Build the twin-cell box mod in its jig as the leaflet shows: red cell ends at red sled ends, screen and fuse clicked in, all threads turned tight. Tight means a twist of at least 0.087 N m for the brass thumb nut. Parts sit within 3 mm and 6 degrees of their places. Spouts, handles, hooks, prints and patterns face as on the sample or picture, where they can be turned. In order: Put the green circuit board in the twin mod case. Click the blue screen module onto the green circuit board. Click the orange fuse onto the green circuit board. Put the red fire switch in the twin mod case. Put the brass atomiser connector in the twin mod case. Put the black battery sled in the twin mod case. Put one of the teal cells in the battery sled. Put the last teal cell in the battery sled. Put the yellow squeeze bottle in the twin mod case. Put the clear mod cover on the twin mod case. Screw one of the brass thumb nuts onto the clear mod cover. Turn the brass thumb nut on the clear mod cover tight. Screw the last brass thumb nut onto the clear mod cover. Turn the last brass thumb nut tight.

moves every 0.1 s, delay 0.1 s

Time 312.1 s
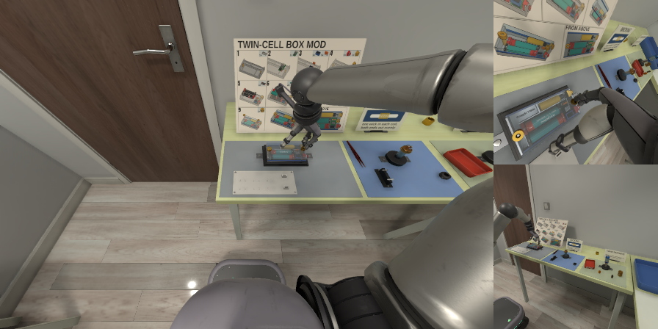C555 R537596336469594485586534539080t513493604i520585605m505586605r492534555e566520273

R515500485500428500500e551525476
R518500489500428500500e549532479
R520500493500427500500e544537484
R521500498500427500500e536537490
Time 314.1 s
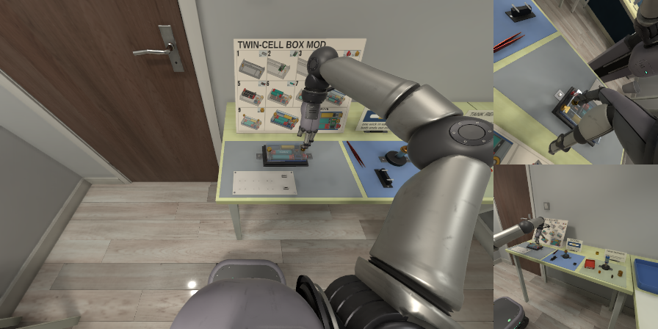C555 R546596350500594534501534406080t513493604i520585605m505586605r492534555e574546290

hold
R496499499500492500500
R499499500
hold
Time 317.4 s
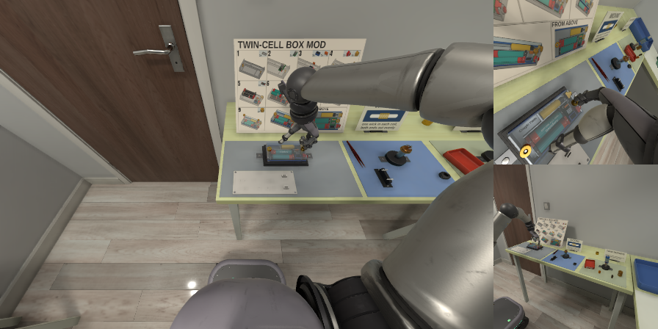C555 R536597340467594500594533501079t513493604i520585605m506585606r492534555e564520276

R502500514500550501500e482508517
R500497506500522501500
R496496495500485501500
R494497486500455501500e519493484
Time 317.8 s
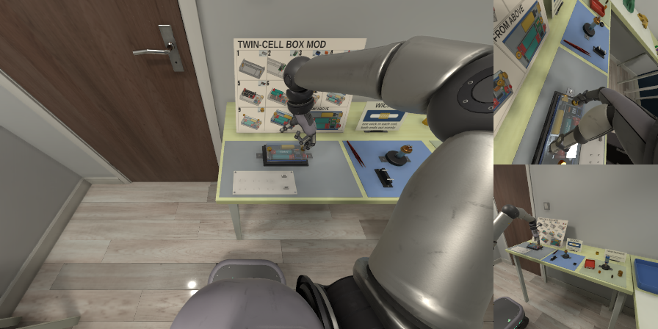C555 R537596345471594516582533454080t513493604i520585605m505586606r492534555e556522282

R496498479500436501500e529493477
R499499477500429501500m500500499e537497475
R504499478500428500500e542503473
R507499480500428500500e547510474
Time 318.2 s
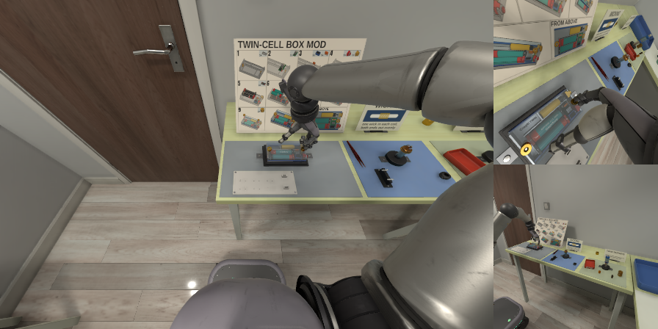C555 R536596338466594493592535520079t513493604i520585605m505585606r492534555e564520276

R511500482500428500500e549518475
R515500485500428500500e550525476
R518500488500428500500e548532479
R520499493500428500500e543536483
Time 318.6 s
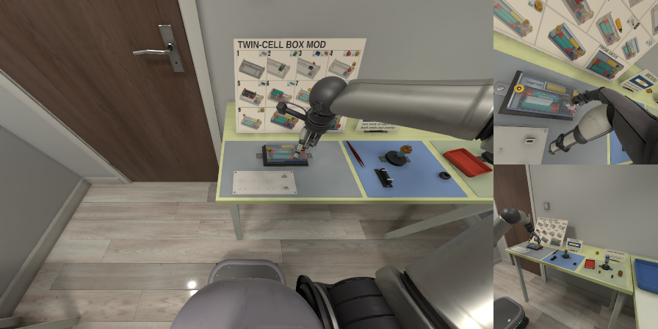C555 R541596331483594470545534582080t513493604i520585605m505585605r492534555e580525267

R520500498500428500500e535537489
R521500503500427500500e526535496
R520500507500427500500e516529504
R519500511500427500500e508523511
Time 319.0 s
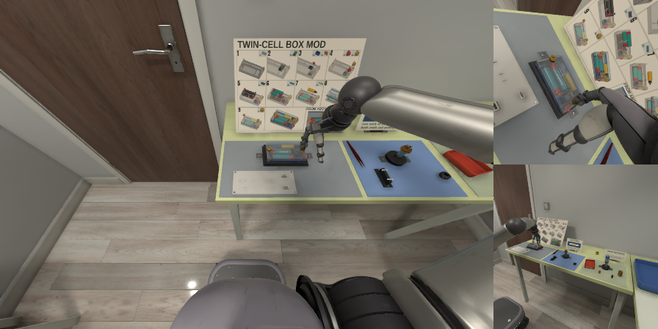C555 R549596330511594468467534588080t513493604i520585605m505585605r492534555e593537263

R515500515501427500500e499516520
R511500518501427500500e492512526
R507499520501427500500e484507532
R503499521501427499500e479506535
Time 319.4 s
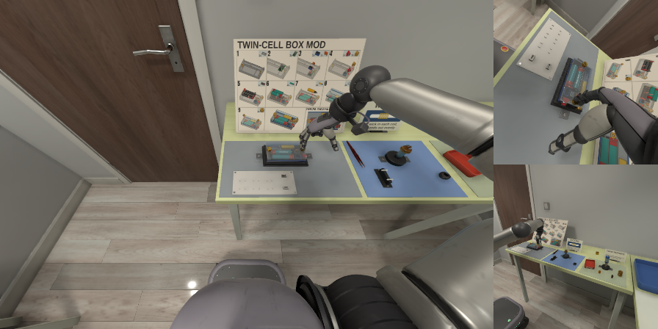C555 R555596336532594488412534533080t513493604i520585605m505585605r492534555e594544268

R497499522501427500500e474505537
R493500521501427500500e471505537
R488500519500427500500e469504534
R485499516500427500500e470503530
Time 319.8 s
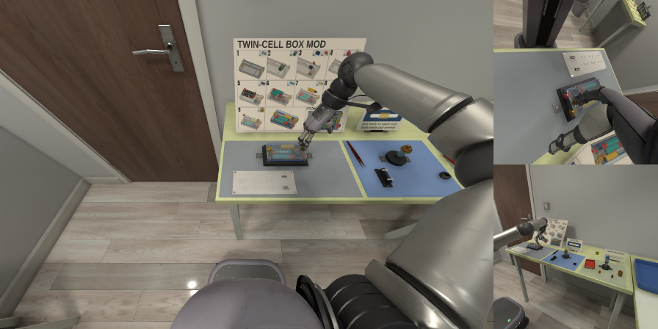C555 R554596344530594516418534455080t513493604i520585605m505585605r492534555e586546280

R481499512500427500500e472502525
R479499509501428500500e476500519
R478499504501428500500e481499513
R478499501501432500500e487498508
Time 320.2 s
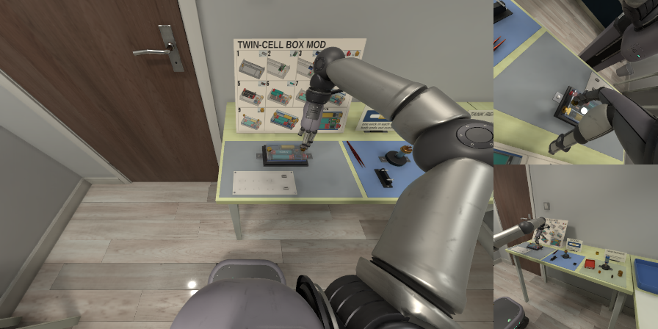C555 R548596349507594533481534408080t513493604i520585605m505585605r492534555e576547289

R484499499500451500500
hold
R497499499500492500500
hold
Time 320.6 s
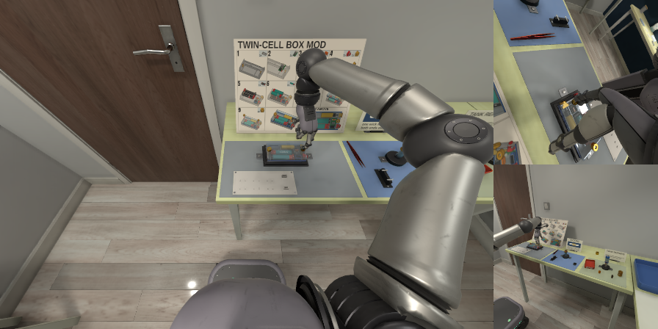C555 R542596349489594532530534411080t513493604i520585605m505585605r492534555e573546291

R499499499
R499500499
R499503499
R500506499500504499500
R507505500500524499500
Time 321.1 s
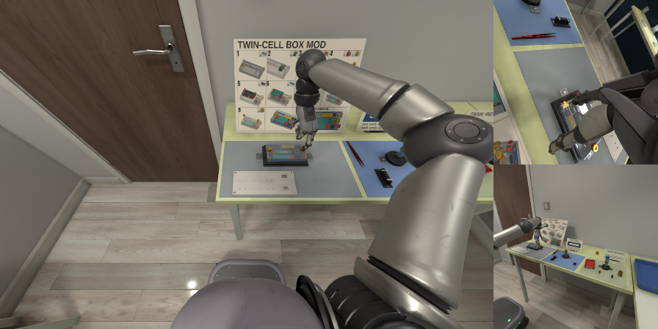C555 R542597349488594532531534411080t513493604i520585605m505585605r492534555e573546291

R514504500500547500500
R519503499501565500500i500501500m500502501
R521503496501571500500e520504487
R520503491501573500500m500503501e526503482
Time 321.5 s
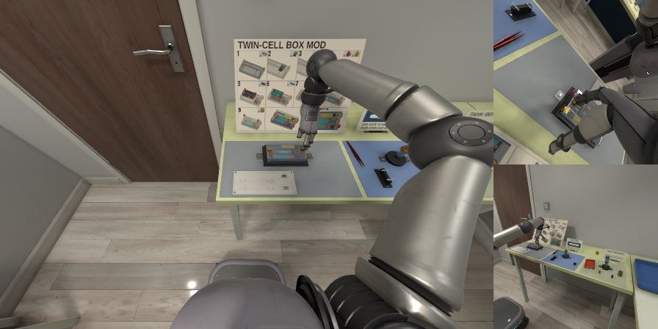C555 R548597349507594533482534408079t513493604i520585606m505584605r492534555e575547291

R518503488500573500500m500504501e530503476
R515503484500574500500
R512504481500573499500m501504500
R507504479500573499500m501504500
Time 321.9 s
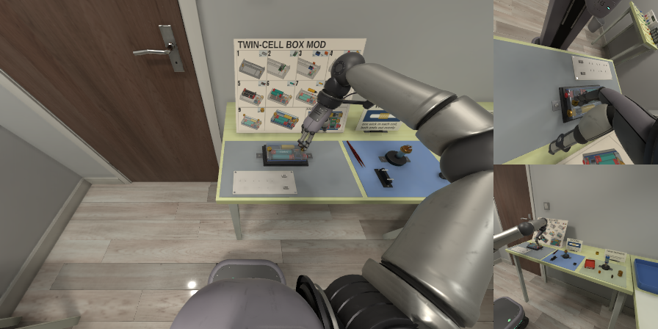C555 R554597344529594517418534454080t513493604i520586605m505585605r492534555e584547283

R503504477500573499500
R497504477499573500500e523497464
R493504478499573500500e518496468
R488504481499573500500m502502501e510492474
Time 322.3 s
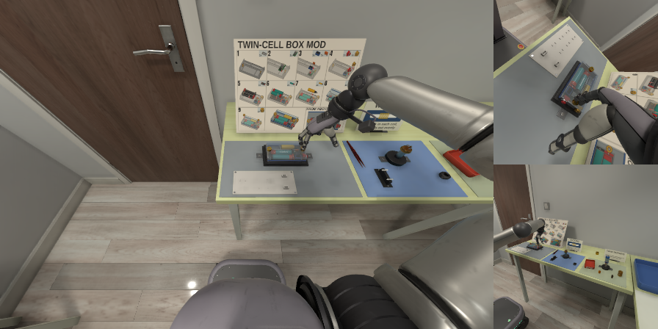C555 R555597336532594489411533532080t513493604i520586605m505586605r492534555e593545271

R484504483499573499500e502485480
R480504487499573499500e493478488
R478505490498573500500e485472497
R477505496498573500500m501501501e475466505
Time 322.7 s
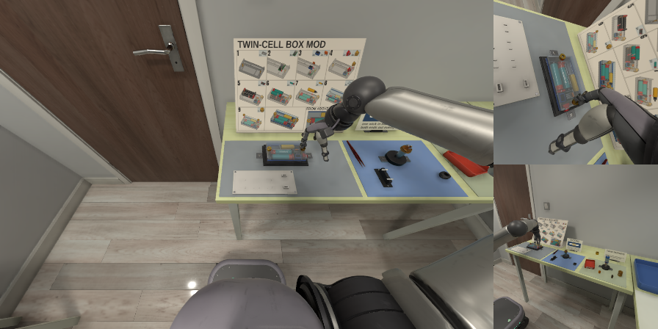C555 R549597331513594470466533588080t513493604i520586605m506587605r492534555e595540263

R478505500498573501500e466464512
R479505505498573500500m501500501e458465519
R480505509498574500500e453469523
R483505513498574501500m500500501e450476527
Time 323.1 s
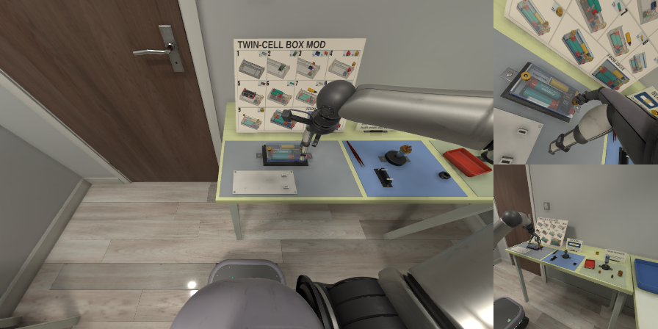C555 R541597331484594471544533583080t513493604i520586605m506587605r492534555e585529266

R485505516499574501500m500500501e451483528
R490505519499573501500e454491529
R494505521499573501500m499500501e458498529
R499505521499573501500e464505528
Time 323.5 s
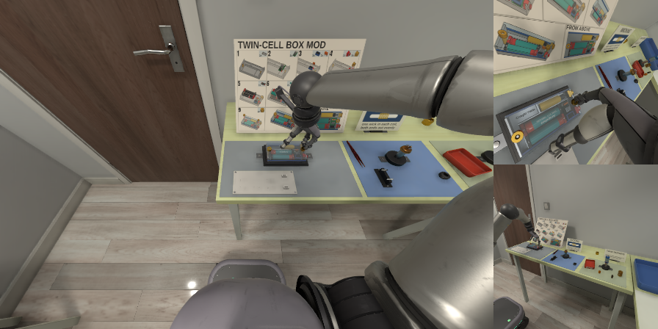C555 R536597338468594493592533521080t513493604i520586605m507586605r492534555e568521274

R502504520500569501500m498500501e471509525
R502501514500549501500
R500497507500523502500
R496497495500485502500m499501500
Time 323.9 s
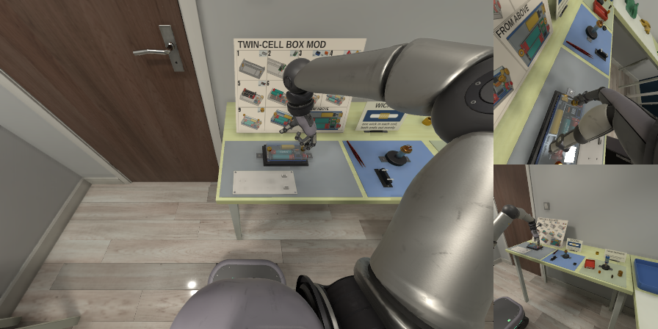C555 R537597344471594516583533455080t513493604i520586605m506586606r492534555e557522282

R494498486500456502500e519494484
R495498479500436501500e530494477
R499498478500429500500e537498475
R504499478500428500500e542503474
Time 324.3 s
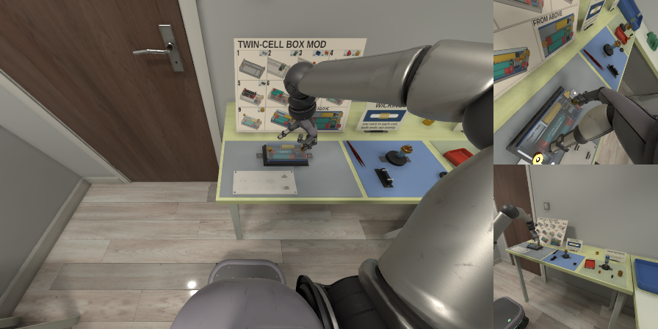C555 R536596340466594500594534499080t513493604i520586605m505586606r492534555e561521278

R507500479500428500500e546510473
R511500482500428500500m501500500e549518474
R515500485500428500500e549525476
R518499489500428500500e547532479
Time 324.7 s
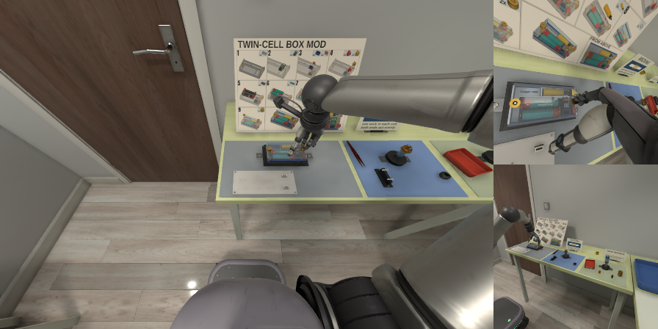C555 R539596332477594474562534571080t513493604i520586605m505586606r492534555e576524269

R520499493500428500500e542535483
R521500497500427500500e534537489
R521500502500427500500e526534495
R520500507500427499500e516529504
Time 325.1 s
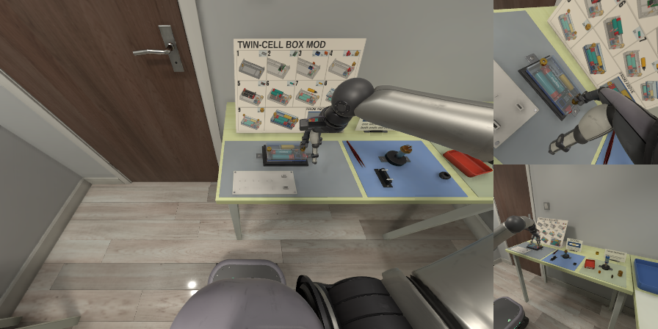C555 R547596330504594466487534593080t513493604i520586605m506586606r492534555e591535263

R518499511500427500500
R515500515500427500500
R512500518500427500500
R507500521501427500500
